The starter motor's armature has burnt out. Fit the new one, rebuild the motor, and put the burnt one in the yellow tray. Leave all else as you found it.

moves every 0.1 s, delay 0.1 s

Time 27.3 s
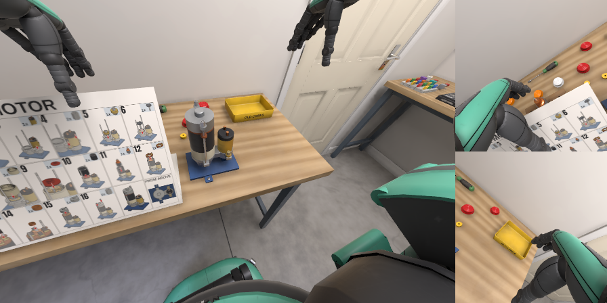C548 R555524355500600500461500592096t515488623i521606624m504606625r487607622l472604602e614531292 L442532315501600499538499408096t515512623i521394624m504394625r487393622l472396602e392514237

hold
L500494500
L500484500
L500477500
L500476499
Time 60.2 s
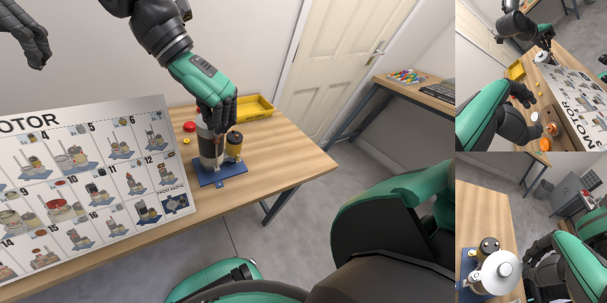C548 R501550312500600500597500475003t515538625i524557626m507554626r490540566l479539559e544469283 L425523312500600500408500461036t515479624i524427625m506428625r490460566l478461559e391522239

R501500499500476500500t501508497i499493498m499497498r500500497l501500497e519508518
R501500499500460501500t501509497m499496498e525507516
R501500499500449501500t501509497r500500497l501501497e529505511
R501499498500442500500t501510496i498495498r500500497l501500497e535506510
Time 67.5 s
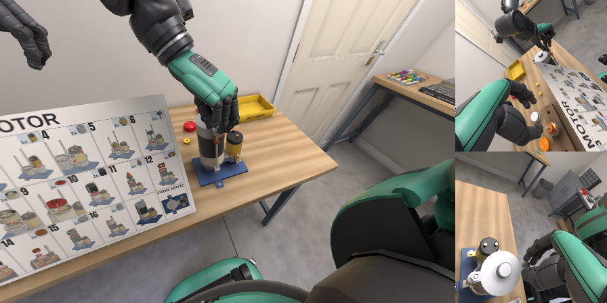C548 R501549312500600500596500473008t515535624i524558625m507559625r490540566l479539560e544469283 L425523312500600500408500461036t515479624i524427625m506428625r490460566l478461559e391522239

R500500500500498500500i500499500m500496501e503501504
R500500500500495500500t500499500i500500499m500496500e506502506
R501500499500481500500m500495500e515506514
R501500499500465500500t501504499i499495499m500499499e523508517
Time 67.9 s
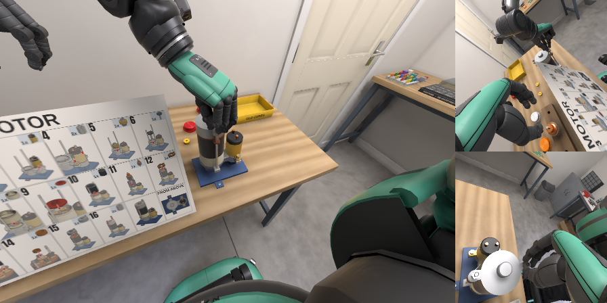C548 R501549312500600500598500480005t515536624i524558625m507555626r490540566l479539560e547471286 L425523312500600500408500461036t515479624i524427625m506428625r490460566l478461559e391522239

R501500500500453501500t501509498i499493499m499498498r500500497l500501498
R500500500500445501500t501513496i499492498m499497497l501500497e531505509
R501499498500442500500r500500497l501501497e541513517
R501499499501442500500m500496499r500500497l501501498e547518518
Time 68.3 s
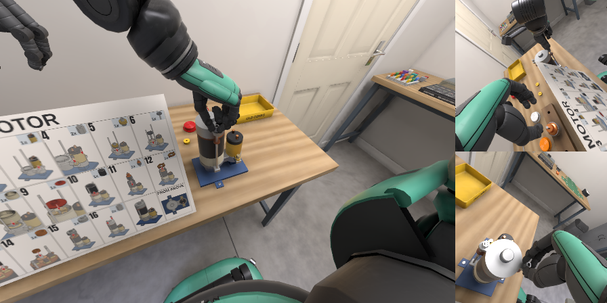C548 R502550312500600499587500550000t515539624i524555626m506553624r490540563l479539557e561474292 L425523312500600500408500461036t515479624i524427625m506428625r490460566l478461559e391522239

R501499500501442501500t500509497i498493498m500497499r500500497l501500498e552525518
R501499500500441501500r500500497l500500498e557533516
R501499501500441500500e560542513
R501499501501441500500t500510497i498493497r500501497l500500498
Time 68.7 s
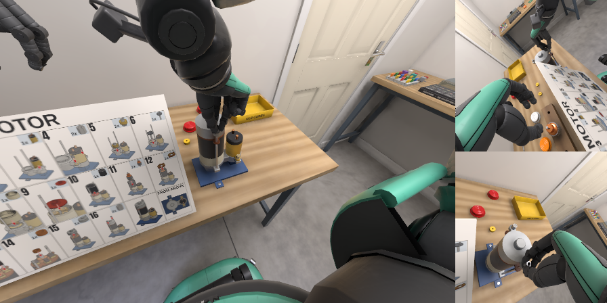C548 R502550312500600499519501598000t515539624i524555626m506552624r490540560l479540555e583488298 L425523312500600500408500461036t515479624i524427625m506428625r490460566l478461559e391523239

R500499501501441501500
R500498501500442501500r500501498l500501498
R500499501500444501500e539541489
R500499502501445500500r500501498
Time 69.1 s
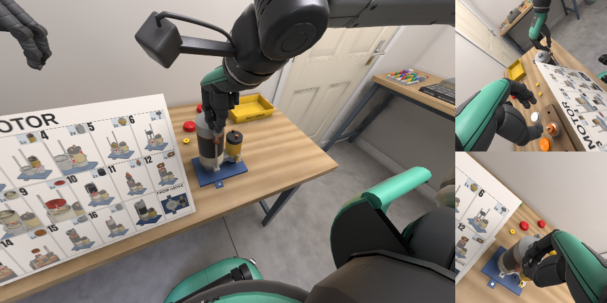C548 R502549312500600499447501585000t515539624i524554625m506552624r490541558l479540553e601503297 L425523312500600500408500461036t515479624i524427625m506428625r490460566l478461559e391522239

R500499502501447500500
R499499502500448501500m500498500r499501499l500501499
R499499502499448501500
R499499502499446500500
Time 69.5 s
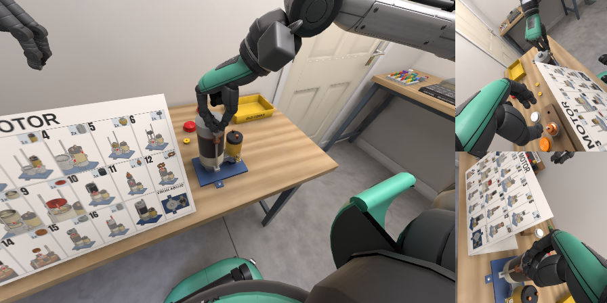C548 R502549313500600500401500513000t515538624i524554625m506552624r490542556l478542551e607515297 L425523312500600500408500461036t515479624i524427625m506428625r490460566l478461559e391522239

R498499502500443500500
R497500501500441500500
R497500501499441500500
R497499500499440500500e451494527
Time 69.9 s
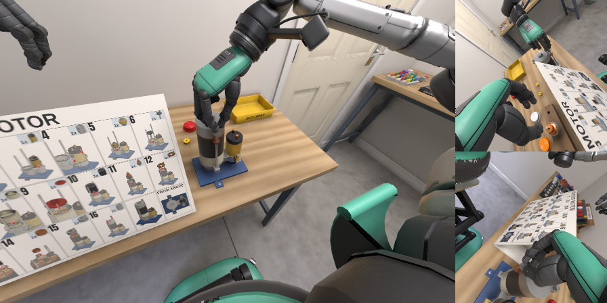C548 R502549313500600501423501436000t515539624i524555625m506552625r490542556l478542551e594515307 L425523312500600500408500461036t515479624i524427625m506428625r490460566l478461559e391522239

R497500499499440499500
R497500498500440499500i498492497r500501500e448494519
R498500498500441499500e450493514
R499499498500443498500e453491509
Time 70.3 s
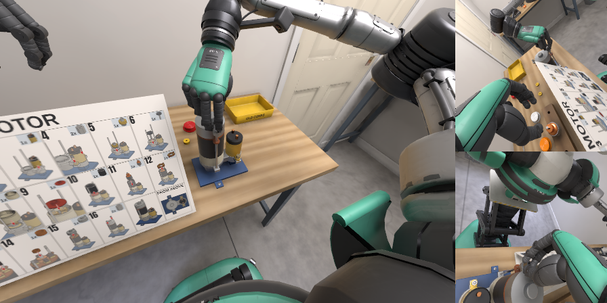C548 R501549313498600501498501400000t515540624i525555625m506553625r490543556l478542551e574513315 L425523312500600500408500461036t515479624i524427625m506428625r490460566l478461559e391522239

R499499497500443498500e460474499
R499500497500442499500e463449485
R500499498501448499500e470445478
R501499498501469498500e482467484
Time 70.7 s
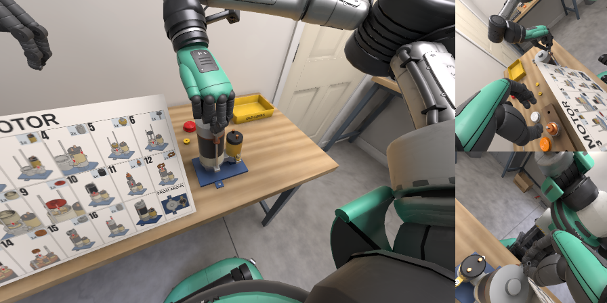C548 R501549313498600500572501430000t515540624i525555625m506553625r490543556l478542551e560497311 L425523312500600500408500461036t515479624i524427625m506428625r490460566l478461559e391522239

hold
Rt501510496i498494498m500497497
hold
R501499499500500499500
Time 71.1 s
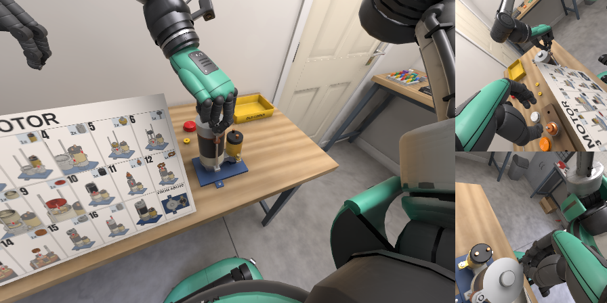C548 R501549312499600500583500444000t515540624i525555625m506553624r490543556l478542551e559494309 L425523312500600500408500461036t515479624i524427625m506428625r490460566l478461559e391522239

hold
R500498499
R500497499
R501495499500502500500e500495497
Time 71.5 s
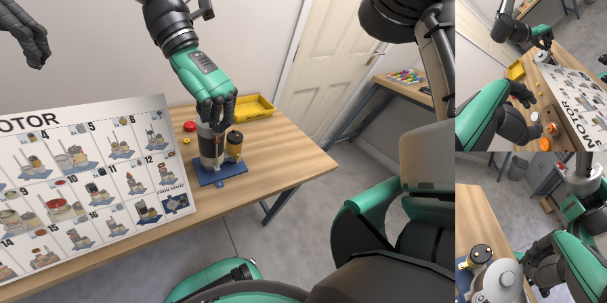C548 R501549312500600500583500444000t515540624i524555626m506553624r490543556l478542551e558494309 L425523312500600500408500461036t515479624i524427625m506428625r490460566l478461559e391522239

R501493499500505500500
R500491499500510500500
R500491500500514500500
R500494501500511500500
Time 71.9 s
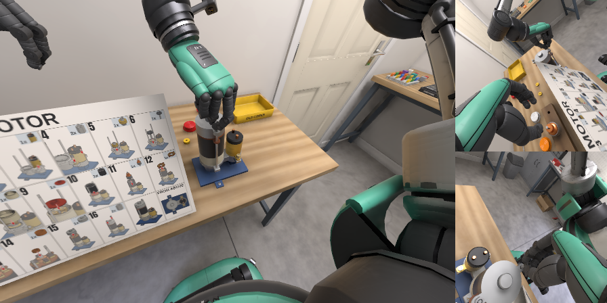C548 R501546312500600500577500436000t515540623i524555626m506553624r490543556l478542551e559493308 L425523312500600500408500461036t515479624i524427625m506428625r490460566l478461559e391522239

hold
Ri498493497m500497499
hold
hold
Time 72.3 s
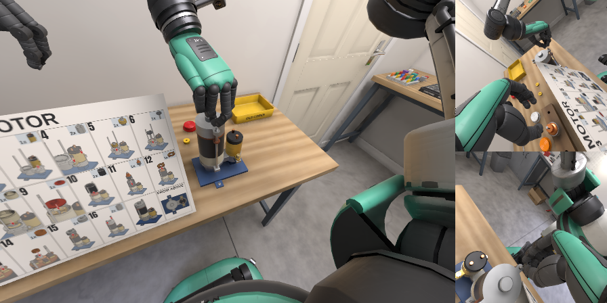C548 R501545312500600500572500431000t515540623i524555625m506553624r490543556l478542551e560493308 L425523312500600500408500461036t515479624i524427625m506428625r490460566l478461559e391522239

R505495502500503500500
R511490506500507500500e512495496
R523490513500513500500e523496495
R536495519500519500500e535502496
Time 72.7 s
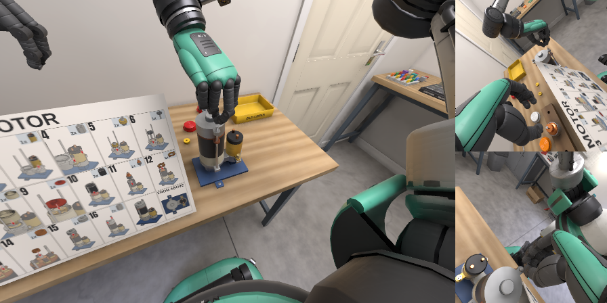C548 R504542314500600500567500426000t515540623i524555625m506553624r490543556l478542551e565492307 L425523312500600500408500461036t515479624i524427625m506428625r490460566l478461559e391522239

R545500524500524500500e543509496
R548502527500526500500e543511494
R547508526500526499500e540513493
R545516525500525499500e537516493
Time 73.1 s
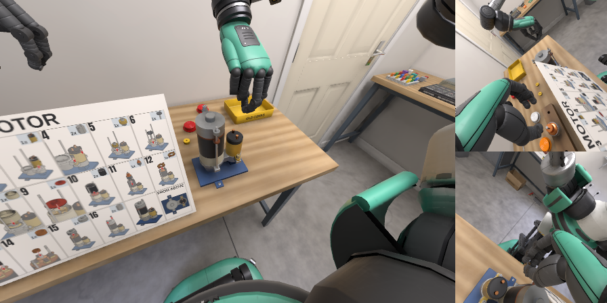C548 R523542325499600500537500407000t515540623i524555625m506553624r490543556l478542551e582496305 L425523312500600500408500461036t515479624i524427625m506428625r490460566l478461559e391522239

R538528520500525499500e534522495
R529540515500526500500e531529497
R519549510500526500500e528537499
R511553506501525499500
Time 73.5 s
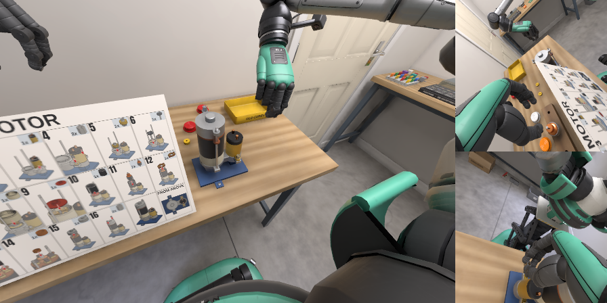C548 R537556333499600499500499400000t515540623i524555625m506553624r490543556l478542551e596508304 L425523312500600500408500461036t515479624i524427625m506428625r490460566l478461559e391522239

R507553503501525499500e521533496
R504553502501525500500e520529493
R504550501500524501500e518527493
R503546500500521500500e513521492
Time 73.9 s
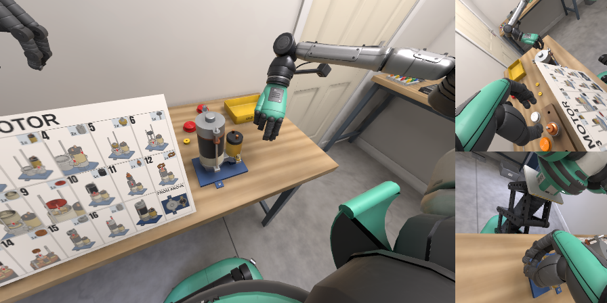C548 R540577334500600500468500405000t515540623i524555625m506553624r490543556l478542551e602518302 L425523312500600500408500461036t515479624i524427625m506428625r490460566l478461559e391522239

R502539500501515500500
R500531500501508501500
R500519500
R500507500
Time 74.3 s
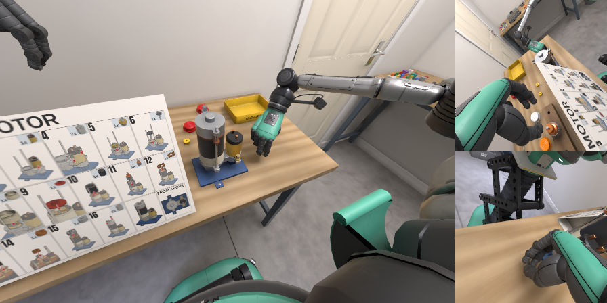C548 R541595335500600500447500415000t515540623i524555625m506553624r490543556l478542551e606526300 L425523312500600500408500461036t515479624i524427625m506428625r490460566l478461559e391522239

hold
hold
hold
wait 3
R500503501t501508498m500499500
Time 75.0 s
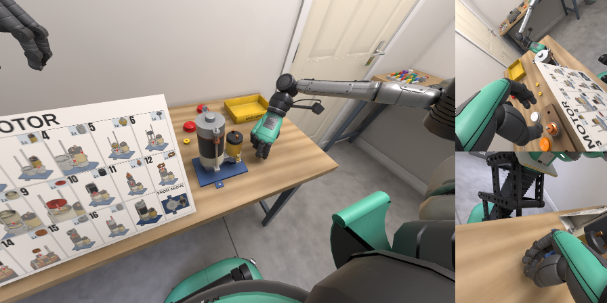C548 R541596335499600500447500415000t515540623i524555625m506553624r490543556l478542551e606526300 L425523312500600500408500461036t515479624i524427625m506428625r490460566l478461559e391522239

R500506500t501506498i498494498
R500507500t501505499i499496499m500498499
R500507500t501504499m500498499r500499501l501499501e500505500
R500506500t501503499i499496499r500499502l501499502e500507501
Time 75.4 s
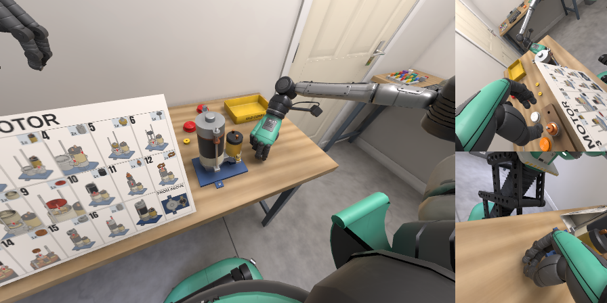C548 R541598335499600500447500415000t515540624i525555626m506554625r490543556l478542551e605526301 L425523312500600500408500461036t515479624i524427625m506428625r490460566l478461559e391522239

R501504500t501503499m500499500r500499503
Ri499497499l500499502
R500499500t500503499r500500502
Rt500502499l501499502
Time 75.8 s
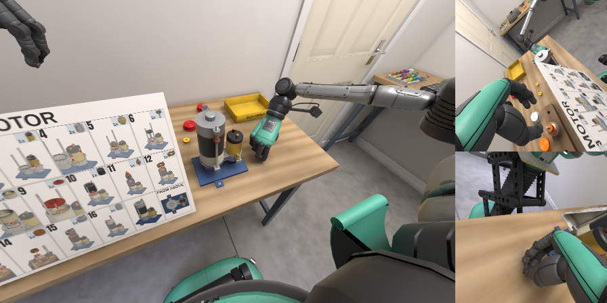C548 R541599335499600500447500415000t515539624i525555626m506553625r490542559l478540554e606527300 L425522311500600500408500461036t515479624i524427625m506428625r490460566l478461559e391522239

Rr500499502
hold
Rl500500501
Rt500501500i499499500m501500500
R500500500500499499500t500501500i500501500m500501500r500501499l500500499
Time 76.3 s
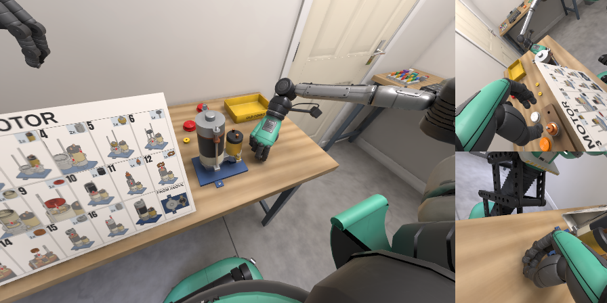C548 R541599335499600500447500415001t515538624i525555626m506553625r490541561l479540556e606527301 L425522311500600500408500461036t515479624i524427625m506428625r490460566l478461559e391522239

R500499500t500499500l500500499
Rt500498500i500501500m500502500
R500495500t500497500i500502500m500503500
R500488500t500497500i500503500m500503500
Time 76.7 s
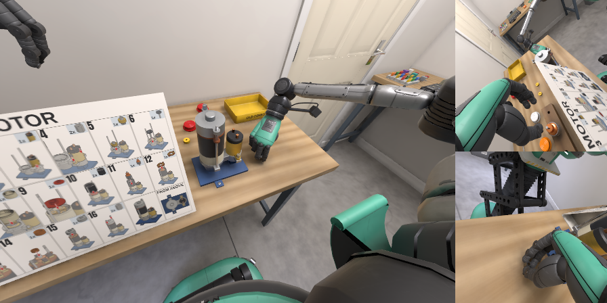C548 R541599335500600500448500415004t515537624i525557626m506555625r490542560l478540555e605527301 L425522311500600500408500461036t515479624i524427625m506428625r490460566l478461559e391522239

R500477500t500494500i500507499m500507500r500500502l501500502
R500465500t500496500i499505499l501499502
R500458500500511500500l501500503
R500457500500530500500r500500502l500500502e522497477
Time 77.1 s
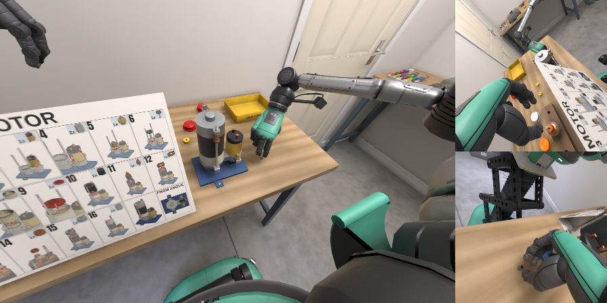C548 R541590335500600500448500415015t515532624i524562625m506561625r490542562l479539556e607526300 L425522311500600500408500461036t515479624i524427625m506428625r490460566l478461559e391522239

R500459500500546500500t500499500r500500502l500500502
R500459499500554500500m500501500r500500502l500500502
R501461499500557500500
R500460500500558501500r500499501
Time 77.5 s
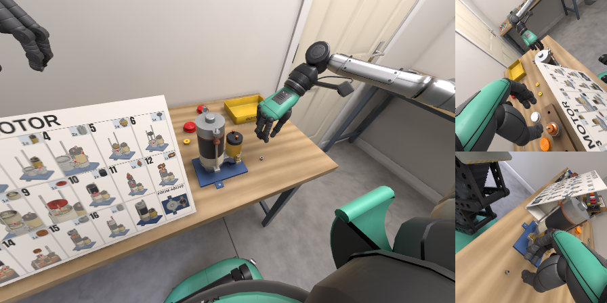C548 R541573335501600501409501458017t515531624i524563625m506563625r490542564l479539559e617528288 L425523312500600500408500461036t515479624i524427625m506428625r490460566l478461559e391523239

R497461500500557501500r500499501
R495461500499556500500e507508484
R491463499499555500500e500500498
R486466499500554500500
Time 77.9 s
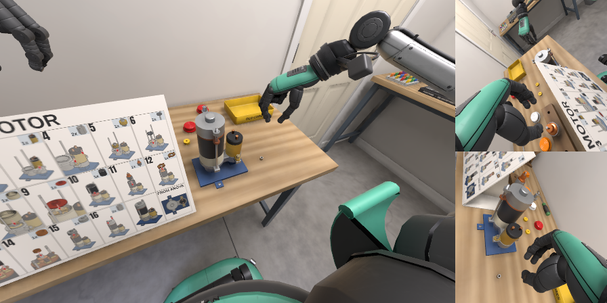C548 R540554335501600500412501548017t515531624i524563625m506563625r490541566l479539560e623533276 L425523312500600500408500461036t515479624i524427625m506428625r490460566l478461559e391522239

R480469500500553500500
R475475499499553500500e476462536
R470480499499553500500
R465485499500555499500
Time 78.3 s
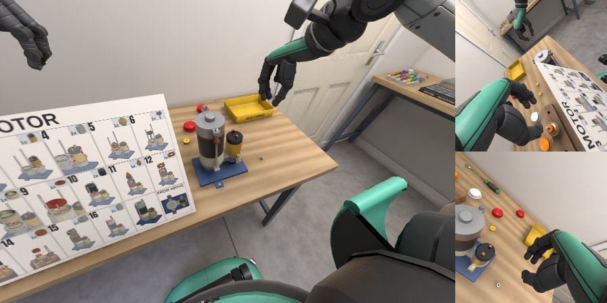C548 R531542334500600500471500596017t515531624i524563625m506563625r490541566l479539560e614518290 L425523312500600500408500461036t515479624i524427625m506428625r490460566l478461559e391522239

R461491499500557499500
R458496498500558499500e420439532
R458500498499558499500e414431509
R461499498500558499500e412436492
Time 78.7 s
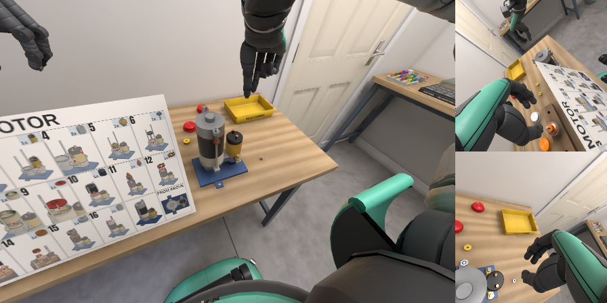C548 R515539334500600499550500586017t515531624i524563625m506563625r490541566l479539560e582492303 L425523312500600500408500461036t515479624i524427625m506428625r490460566l478461559e391522239

R462499498501558500500e413456488
R461500498501558500500e417478490
R463502499500555500500e428499497
R473509499500547500500e449510502
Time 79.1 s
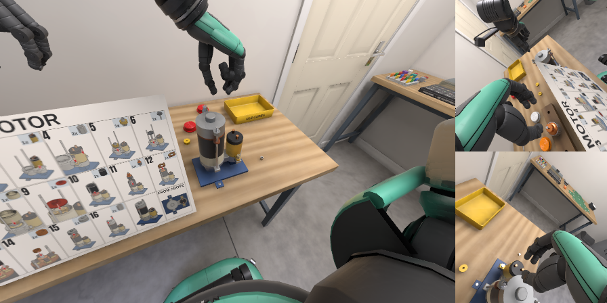C548 R499539333500600500598500519017t515531624i524563625m506563625r490541566l479539560e548481299 L425523312500600500408500461036t515479624i524427625m506428625r490460566l478461559e391522239

R486517500500537500500e470512504
R495520500500523501500e487510505
R500519499500510501500e496507505
R501515499e499503502
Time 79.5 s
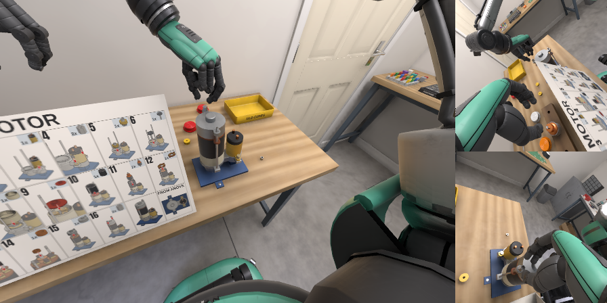C548 R493545333500600500597499474017t515531624i524563625m506563625r490541566l479539560e540485300 L425523312500600500408500461036t515479624i524427625m506428625r490460566l478461559e391522239

R500512500e499501500
R500507500
hold
hold
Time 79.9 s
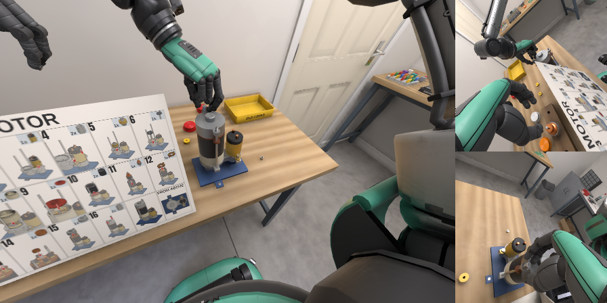C548 R493550333500600500596500472017t515531624i524563625m506563625r490541566l479539560e539486301 L425523312500600500408500461036t515479624i524427625m506428625r490460566l478461559e391522239

hold
R500499499t500502500i500498500m500498500
R499499499500499500500t500504500i500496500m500496500
hold
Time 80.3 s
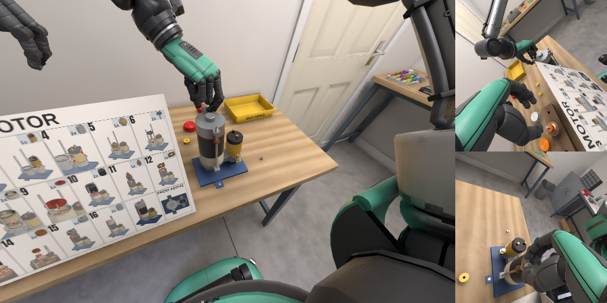C548 R493550333500600500596500473015t515532624i524562625m506562625r490541566l479539560e539486301 L425523312500600500408500461036t515479624i524427625m506428625r490460566l478461559e391522239

R500499499500499500500t500504500i500496500m500496500
R501499500500498500500t500504500i500496500m500496500
R500500500i500496500m500496500
R500500500500499500500t501500500i500496500m500496500
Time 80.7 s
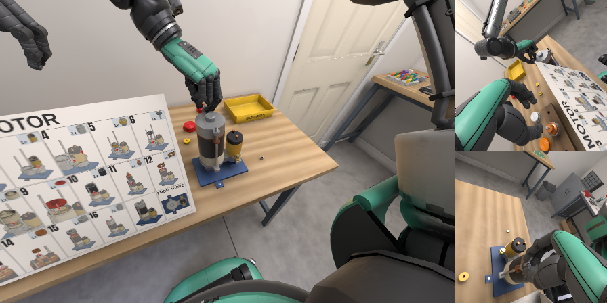C548 R493550333500600500597500474007t515536624i524558625m506558625r490541566l479539560e539486301 L425523312500600500408500461036t515479624i524427625m506428625r490460566l478461559e391522239

R500500500500499500500t500499500i500496500m500501500
Rt500503499i499499499m500499499
R500500500500496500500t501508498i499498499m500497499r500500499l500500498
R500500499500482500500t501509498m500496499r500500497l501500497
